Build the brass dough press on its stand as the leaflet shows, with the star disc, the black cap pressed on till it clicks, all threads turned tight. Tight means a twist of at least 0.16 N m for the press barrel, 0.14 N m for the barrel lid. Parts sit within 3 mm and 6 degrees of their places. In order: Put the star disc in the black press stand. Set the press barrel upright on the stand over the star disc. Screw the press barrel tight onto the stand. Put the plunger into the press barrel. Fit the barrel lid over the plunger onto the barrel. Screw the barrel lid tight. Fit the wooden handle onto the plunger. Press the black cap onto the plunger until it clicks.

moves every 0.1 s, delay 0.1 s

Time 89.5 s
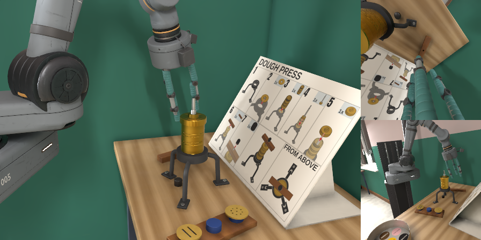C520 R503572475518596523403520490056e459466419

R499549506497500504500
R499538502
R499526499
R499514498
hold
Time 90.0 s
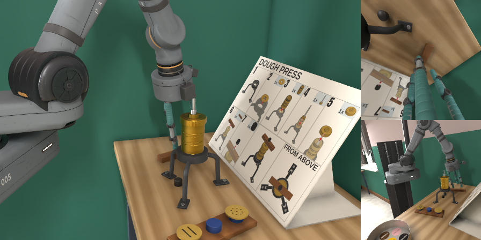C520 R502593477513597520402516489056e470475435

hold
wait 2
R500507502494501505500
R501514503488501509500
R501518503487500509500
R500517501489500508500
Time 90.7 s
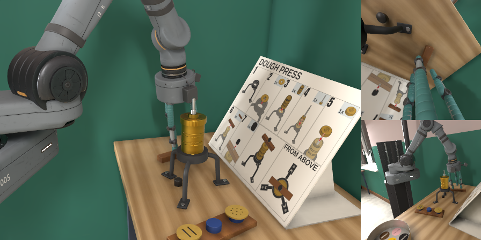C520 R502596478507599511401508489056e473478440

R500514500493500504500
R500511501
R500507500500500500500
hold
hold
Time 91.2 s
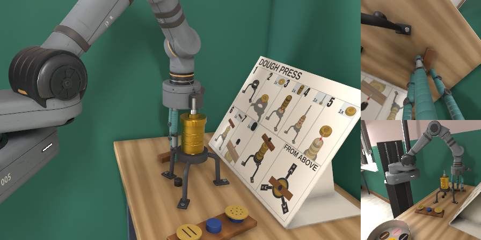C520 R502603478500600500401500488056e477486448

R500500500500500500475
hold
hold
hold
hold
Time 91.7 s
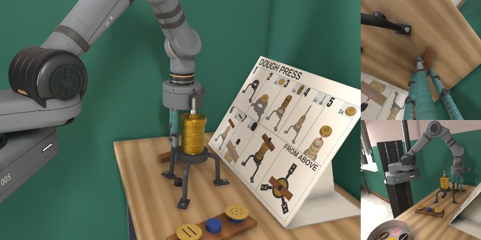C520 R502603478500600500401500488038e477486448

hold
hold
R500500500500500500493
R500500500500500500504
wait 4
R500489500501499499500
R501476500502497497500
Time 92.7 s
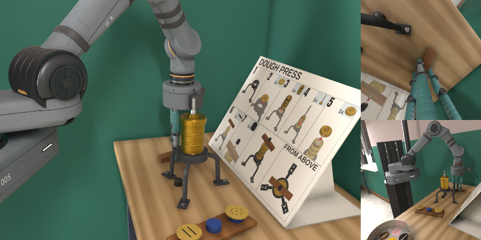C520 R502601479500600501401500488036e476484447

R501463500504492493500
R501455501506487490500
R501450501507484488500
R501449501506482487500
R502448499503480488500
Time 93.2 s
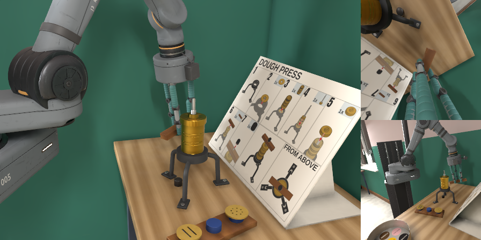C520 R503577479517597514409521466036e462469431

R502449496501478489500e479485462
R503450490498478492500e485490463
R504452483496478495500e488493468
R505457476494477497500e492495471
R506462470492477498500
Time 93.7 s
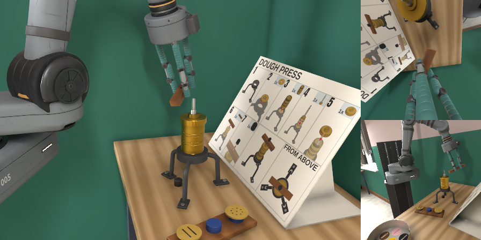C520 R504553473524595520431532435036e454464415

R507469461491478501500
R508477454489479505500
R508485451488480509500
R507492451488482511500
R506502456489485510500
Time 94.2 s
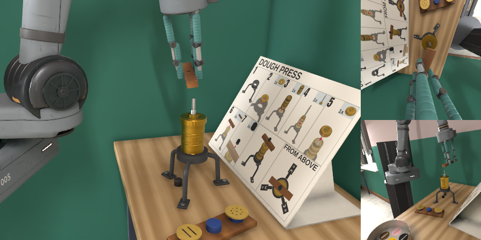C520 R508540451512599510461514409036e455463403

R505510465492488508500
R503516479495493506500
R502517490497496504500
R500511498
hold
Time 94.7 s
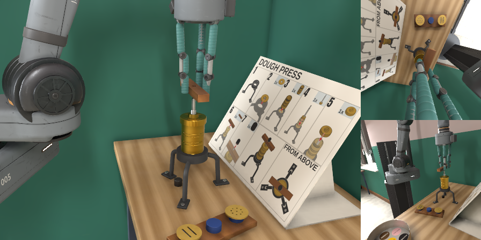C520 R510546438500600501476501403036e463465402

R499500500
hold
hold
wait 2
R501503500499500500500
R502507499
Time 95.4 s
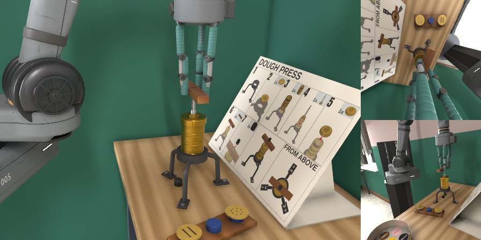C520 R510546438500600501476501403036e464465403

R501509500
R500509500500500499500
R500511500
R500514500
R500514500
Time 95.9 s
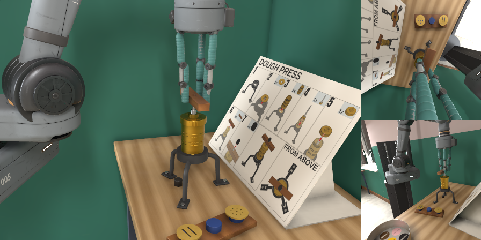C520 R510551438501600500476500403036e464466403

R500510500
hold
R500501500
hold
hold
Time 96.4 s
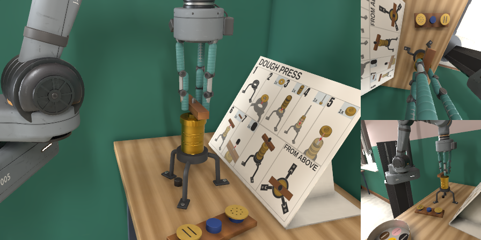C520 R511554438501600500476500403036e465466403

R500501500500500500515
hold
hold
hold
hold
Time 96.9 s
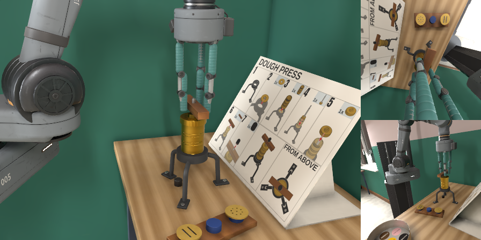C520 R511555438501600500476500403050e465466403

hold
R500494500501500499500
R500483499504500497500
R497475497507501495496
R491473492510502493500
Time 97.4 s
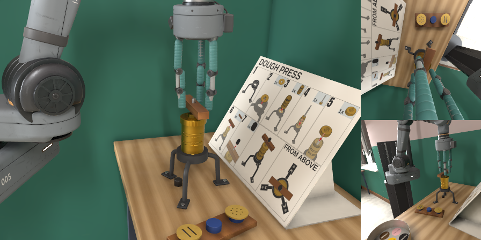C520 R511552438503600502476503403051e463465401

R485482486512503493500
R479496480513503494500
R474512476513503495497
R471523473514504497500e460503456
R474525476513504498496e470503460
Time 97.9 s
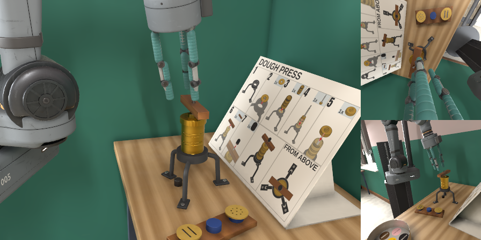C520 R500548428516595526473530408044e438463376

R482519483510503498500e480502471
R488514489508503498500e486501479
R490513492508502497500e488501483
R491512491508502497500e492499482
R491511491508502497496e497497479
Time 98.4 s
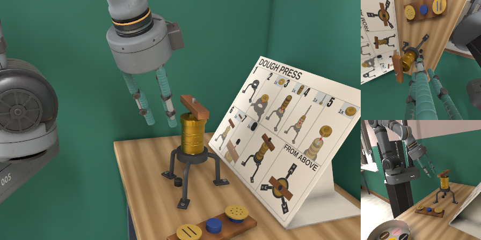C520 R492557420523588542470547417040e430463363

R491512493508502497500e501496482
R491513494507502497500e501497489
R492513494507502497500e501500495
R492514495507501498500e502502498
R493513494507501498500e501505501
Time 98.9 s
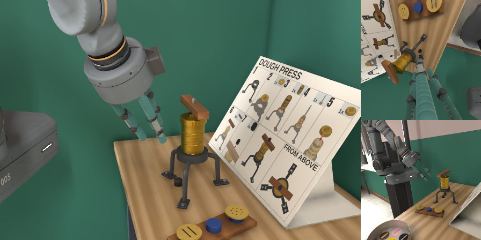C520 R488564416529580552469559425036e430463358

R494513495507502497500
R494516498509502496495
R497523501512503495500
R499529502513503493500e523532508
R502532505514504492500
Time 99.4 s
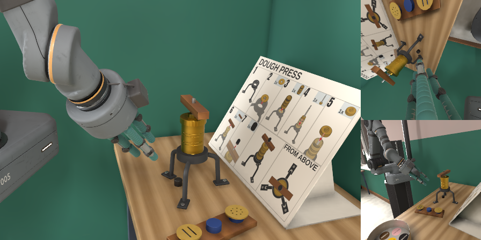C520 R485573415535571562470571436031e434468360

R507536514516504492500
R514539521517505492500
R518537525516505493500e552573521
R517532524513504494500e548566525
R515524519508502496500e533549522
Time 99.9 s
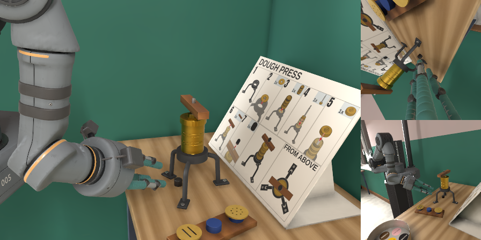C520 R489592423548546574477589460031e455499368

R510515514505501498500e517528516
R505505508e508511509
hold
hold
hold
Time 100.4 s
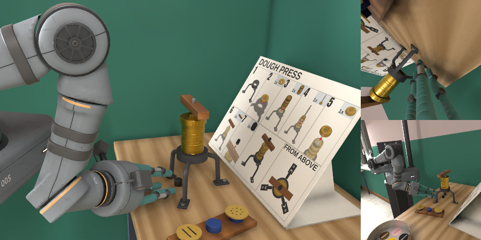C520 R494599428552538577479593469031e465513375

hold
R505501507
R509502512
R510503513
R508502511
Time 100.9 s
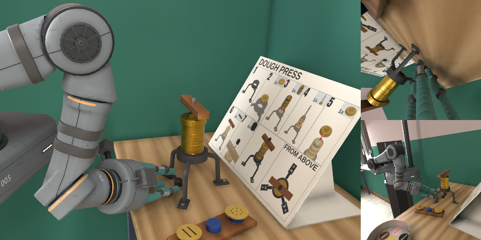C520 R497600433551538577479593469031e466514378

R507500510500500499500
R507500509
R507501509
R507501508
R506500508
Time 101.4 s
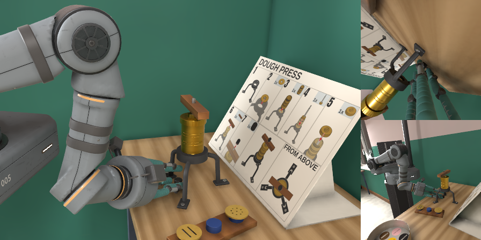C520 R500600437552537577480593469031e467514382

R505500507
R503500505
hold
hold
R500500500500500500481
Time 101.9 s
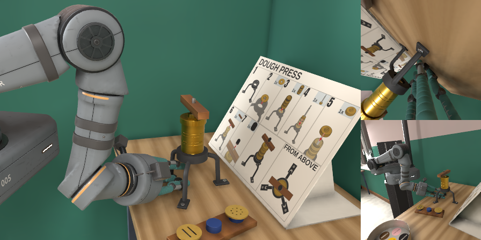C520 R502600440552537577480593469031e467514385

R500500500
hold
hold
hold
hold
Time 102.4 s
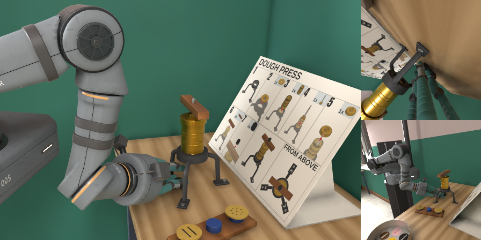C520 R502600440552537577480593469023e467514385

hold
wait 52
R493499490
R485497479
R478492469
R476486464
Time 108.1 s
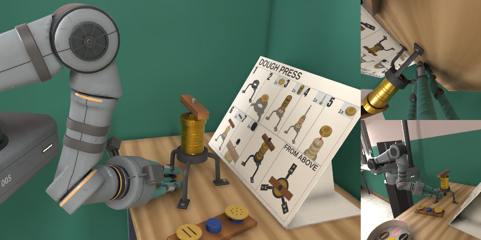C520 R496599432552538577480593468022e465513378

R479478466
R484470473
R493461484
R501455494e477453487
R508451504e469449494
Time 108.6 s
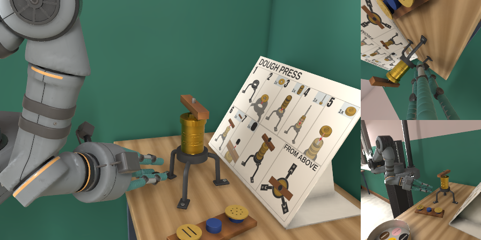C520 R490584420552538577479593468022e460500365

R513449510e462450499
R516449514e458457500
R518449514e459464498
R518449515
R517449515
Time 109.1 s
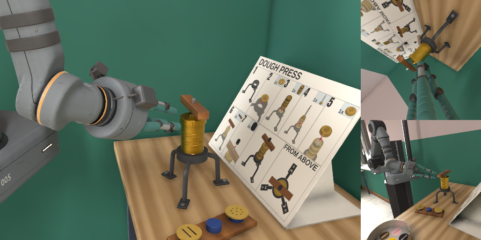C520 R497557426551538577480593468022e440476363

R518451516
R519454516
R518465516
R516479514
R511499510
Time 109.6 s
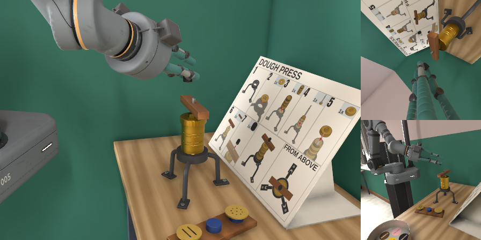C520 R507533435551538577480593468022e430466360

R507514506
R503522502
R501521501
R500514500
hold
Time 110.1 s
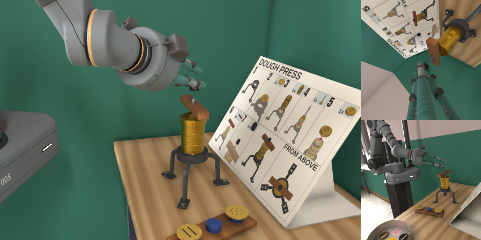C520 R509542437552537577480593469022e436469364

hold
hold
hold
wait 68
R500503501
R500507501
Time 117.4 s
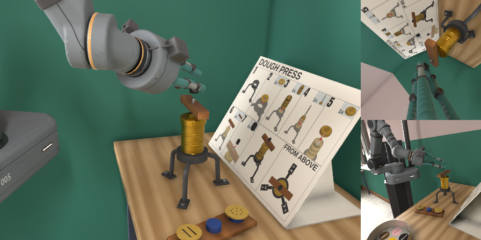C520 R509542437551537577480593469022e437469364

R500509501
R500508501
R500508501
R500508500
R500509500
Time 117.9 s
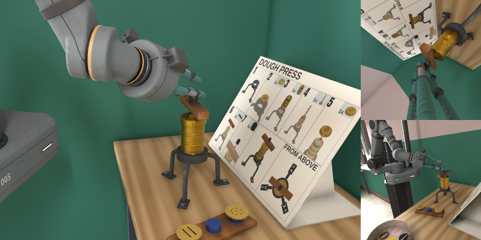C520 R509547437552537577480593469022e440472366

R500509500
R499509500
hold
hold
hold
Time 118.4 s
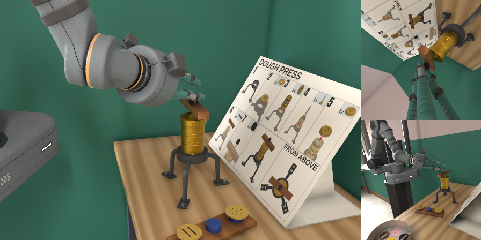C520 R509547437552535578481594470022e441473366

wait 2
R500510500
R500512500
R500514501
R500516501498500502500
hold
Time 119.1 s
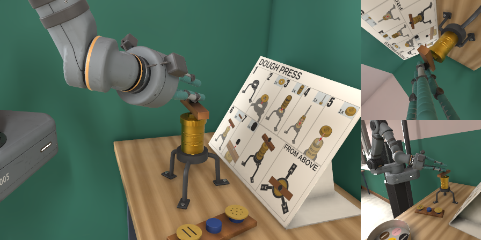C520 R509547437553534578481594471022e441473366

hold
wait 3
R500520501
R500523501
hold
R500524501
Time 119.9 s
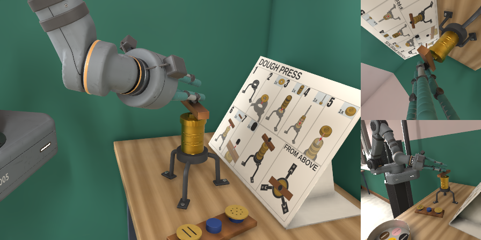C520 R509548437553532578483595473022e442474367

hold
hold
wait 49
R500518501
R500512501
R500507501
